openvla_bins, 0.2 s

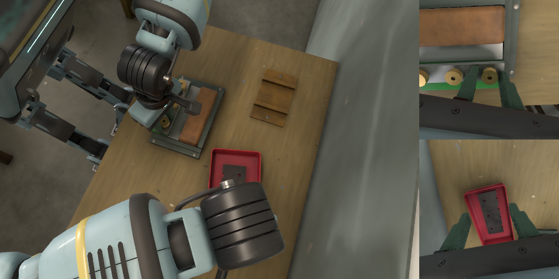R 33 158 480, 1 34 94, -99 -9 4, 63. L -108 -44 668, -1 35 94, -58 76 -29, 33. Base. Camera 663, 0 -34 -94

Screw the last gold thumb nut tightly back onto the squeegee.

128 128 128 128 128 128 145 128 128 127 129 97 47 77 128 128 128
